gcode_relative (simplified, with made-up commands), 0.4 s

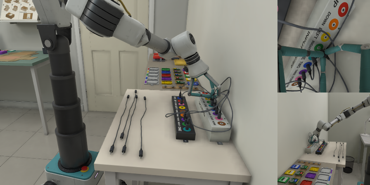R 733 22 67, 52 5 -85, 84 16 52, 5, tips 0 -6 164, 10 4 169, -9 3 169. Base. Camera 611 -817 426, -24 90 -38, 97 25 0

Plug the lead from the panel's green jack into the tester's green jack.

G91 G1 X-7.9 Y-0.9 Z0.8 A0.0 B7.8 C-1.0 S0.0
M100 (thumb) 0.0 1.4 -1.4
M100 (index) -2.8 -1.8 -1.2
M100 (middle) 3.0 -2.2 -1.2
